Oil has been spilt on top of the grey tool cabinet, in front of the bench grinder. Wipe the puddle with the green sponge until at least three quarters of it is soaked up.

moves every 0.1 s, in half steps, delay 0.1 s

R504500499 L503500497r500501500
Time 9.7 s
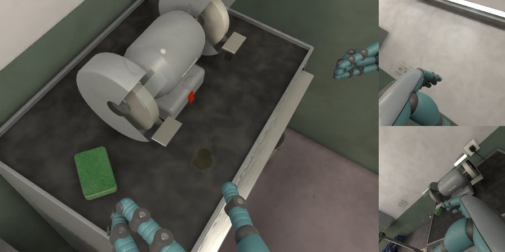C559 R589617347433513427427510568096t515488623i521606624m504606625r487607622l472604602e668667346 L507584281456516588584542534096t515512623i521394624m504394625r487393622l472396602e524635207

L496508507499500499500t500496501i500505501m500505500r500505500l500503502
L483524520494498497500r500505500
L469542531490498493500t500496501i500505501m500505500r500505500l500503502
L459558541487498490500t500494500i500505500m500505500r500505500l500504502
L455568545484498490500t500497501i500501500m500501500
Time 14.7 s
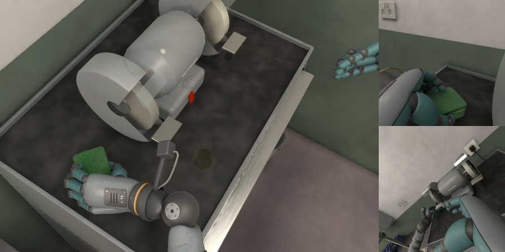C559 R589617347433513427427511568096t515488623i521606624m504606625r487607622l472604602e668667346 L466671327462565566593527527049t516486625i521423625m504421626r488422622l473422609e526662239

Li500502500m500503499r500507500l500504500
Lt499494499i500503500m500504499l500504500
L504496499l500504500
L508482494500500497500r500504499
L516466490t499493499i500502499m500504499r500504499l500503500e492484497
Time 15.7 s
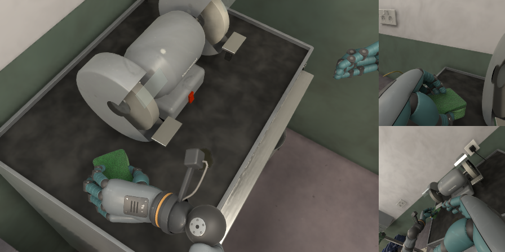C559 R589617347433513427427510568096t515488623i521606624m504606625r487607622l472604602e668667346 L480661320469566569595526518041t516484624i521430625m504425625r487429622l472429609e524658229

L593500472501524499500
L593506483501524499500t499492499i500502500m500504499r501504500l501502500
L588510497500522500500t499494499i500501500r501504500l501503500
L569510513500518500500
L549508521500516500500t499496500r500504499e501514516
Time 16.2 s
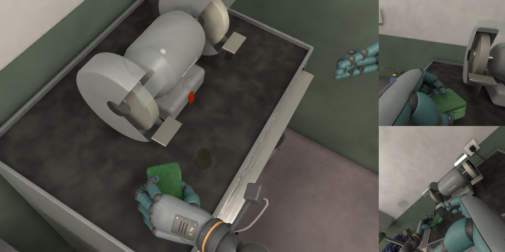C559 R589617347433513427427511568096t515488623i521606624m504606625r487607622l472604602e668667346 L505662316484565574596526497039t517483625i521432625m504426625r487431622l472431609e525654215

L527504516i500499500e499506513
Le499502507
Lt498495499
R503500497
hold
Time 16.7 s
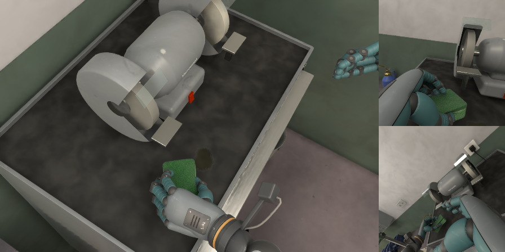C559 R589617347433513427427511568096t515488623i521606624m504606625r487607622l472604602e668667346 L510663319488565575596526492041t517485625i521431625m504427625r487432622l472432609e525655217

hold
L501502499
Lt499493500
hold
hold
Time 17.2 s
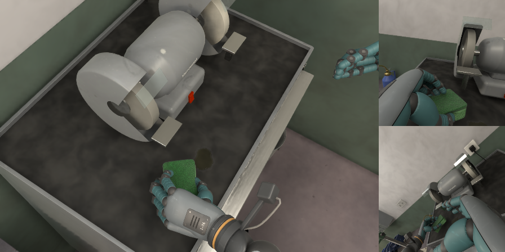C559 R589617347433513427427511568096t515488623i521606624m504606625r487607622l472604602e668667346 L509663319488565575596526492041t517485625i521431625m504427625r487432622l472432609e525655217

L508514511
L516530527t499494499
L521536538t498495499
L523532542
L524522547
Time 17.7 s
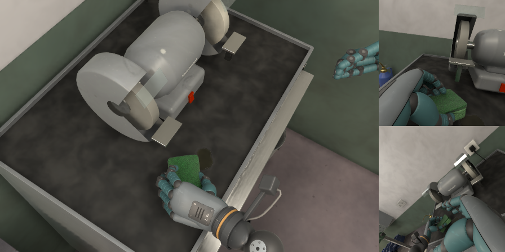C559 R588617347433513427427511568096t515488623i521606624m504606625r487607622l472604602e668667346 L513670326488565575596526492041t517485625i521431625m504427625r487432622l472432609e527662223

L525512548500502500500
L531510548
L534508551t499494499
L537506551t499493499r500501500e516516564
L535504544i500501500
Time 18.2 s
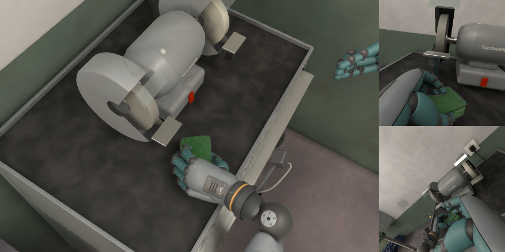C559 R589617347433513427427510568096t515488623i521606624m504606625r487607622l472604602e668667346 L520672339488565575596527492041t517485624i521430625m504427625r487432622l472432609e532671238

L533504518
L525504489
L504504465
L482504448
L470504442
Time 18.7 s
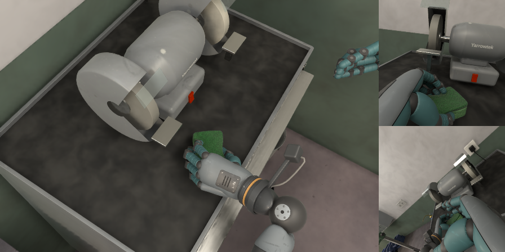C559 R589617347433512427427510568096t515488623i521606624m504606625r487607622l472604602e668667346 L525672339489565575596527491040t517484624i521431625m504426625r487431622l473432609e533673243

L467502442e480474435
L466496446e479466439
L465488451t498495500e482462442
L463476455e483458449
L467466459e484456456
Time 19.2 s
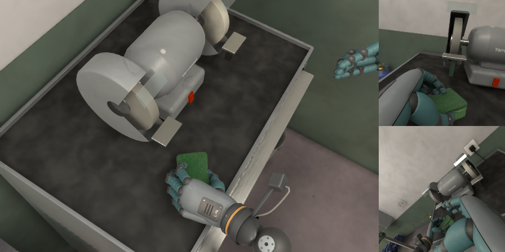C559 R589617347433513427427511568096t515488623i521606624m504606625r487607622l472604602e668667346 L515670325489566575596526491041t517485625i521431625m504427625r487431622l472432609e529665226

L475464463e487456462
L480468469i500499500e492460469
L489480480t498495499e494476483
Le499494499
hold
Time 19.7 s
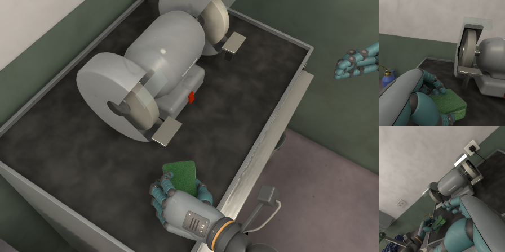C559 R589617347433513427427510568096t515488623i521606624m504606625r487607622l472604602e668667346 L509663318489565575596526491042t517485625i521430625m504427625r487431622l472432609e525654216

Lt498492500i500501500
L500498497500498500500t499490499i500502499m501504499
L486494486500494500500t499490499m501504500
L466490477501488501500t499492499i500501500m500503500
L439490484500482500500t498494500i500499501
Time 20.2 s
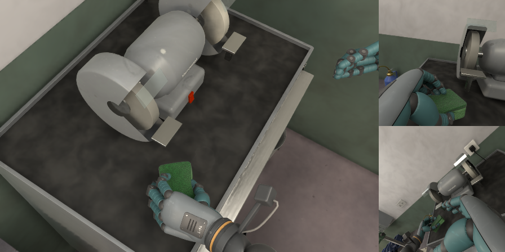C559 R589617347433513427427511568096t515488623i521606624m504606625r487607622l472604602e668667346 L507662317486565574596526495038t517483625i521432624m504427626r487431622l472432609e525654215

L419490499500478500500t498495500
L409492514500476500500
L408498527499476501500l500502500e493524564
L411506535500476503500
L415514537501476501500t498495499
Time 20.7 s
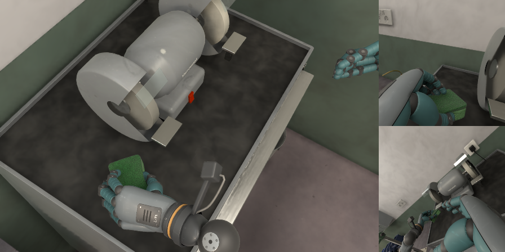C559 R588617347433513427427511568096t515488623i521606624m504606625r487607622l472604602e668667346 L482661320471566570595526515040t517484625i521431625m504427626r487431622l472432610e524656223

L429526534501480501500
L446534528500486503500
L470538516
L489532506
L497520500
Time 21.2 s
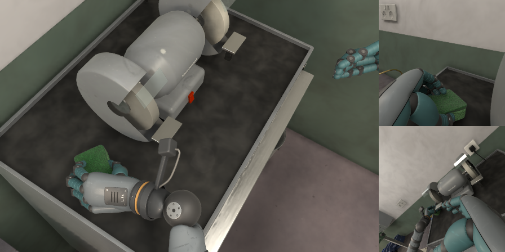C559 R588617347433513427427511568096t515488623i521606624m504606625r487607622l472604602e668667345 L467669327462565565593527527041t516485625i521431625m504427626r487431622l472433610e525662238

hold
hold
hold
L503498500t499495500i500499500r501501499l501500500
Lt498501500i500492501m500495500r500494501l500493501
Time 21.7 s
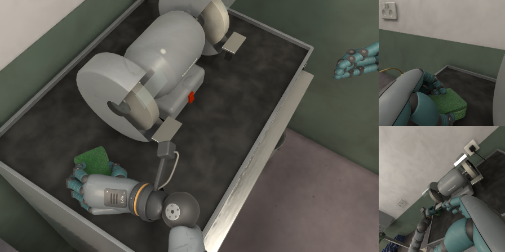C559 R589617347433513427427511568096t515488623i521606624m504606625r487607622l472604602e668667345 L466671327462565566592527527041t516485625i521431625m504427626r487431622l472433610e526663239

Lt498512501i500479502m500482501r500483502l499481500
L501494499t499519500i500475500m501477500r500471500l497471496
L503480497t499518499i500478498m501479499r501475498l501480496
L503460494t500510498i500488498m500489498r501486497l503489496e490482504
L506440489t500503499m500496499l502495497e486474500
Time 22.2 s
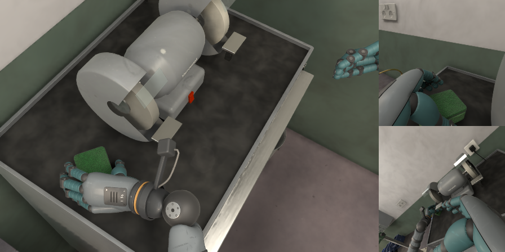C559 R588617347433513427427511568096t515488623i521606624m504606625r487607622l472604602e668667345 L467668327462565565592527527089t515506625i521402626m504402626r488401622l471404607e526662239

L510430479e486474494
L517426463e487474482
L524428451e489472469
L525436443e490472462
L525444443e493472462
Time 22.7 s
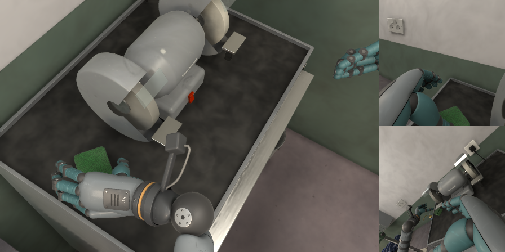C559 R589617347433513427427511568096t515488623i521606624m504606625r487607622l472604602e668667345 L470649318462565566592527527092t515507624i521400625m504400625r488399621l473403606e522655233

L521456453e496476467
L517468466
L510482482
hold
hold
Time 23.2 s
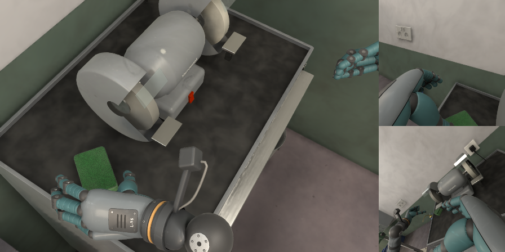C559 R589617347433513427427511568096t515488623i521606624m504606625r487607622l472604602e668667346 L474641309462565566592527527092t515507624i521400625m504400625r488399621l473403606e521649225

hold
hold
hold
hold
hold
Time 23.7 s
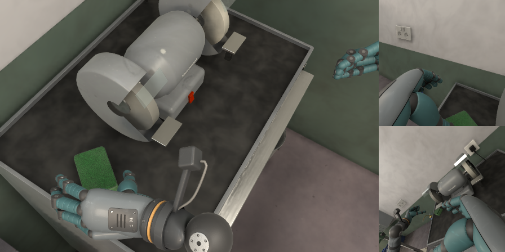C559 R588617347433513427427511568096t515488623i521606624m504606625r487607622l472604602e668667346 L474641309462565566592527527092t515507624i521400625m504400625r488399621l473403606e521649225

hold
hold
hold
hold
hold
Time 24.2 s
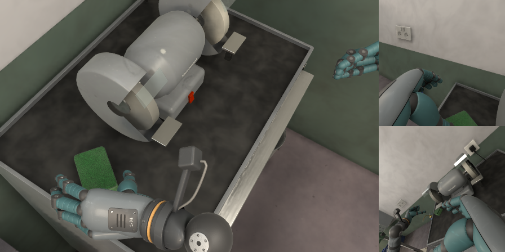C559 R588617347433513427427511568096t515488623i521606624m504606625r487607622l472604602e668667346 L474641309462565566592527527092t515507624i521400625m504400625r488399621l473403606e521649225

hold
hold
hold
hold
hold
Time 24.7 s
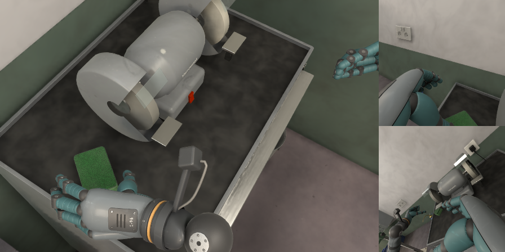C559 R588617347433513427427511568096t515488623i521606624m504606625r487607622l472604602e668667346 L474641309462565566592527527092t515507624i521400625m504400625r488399621l473403606e521649225

done
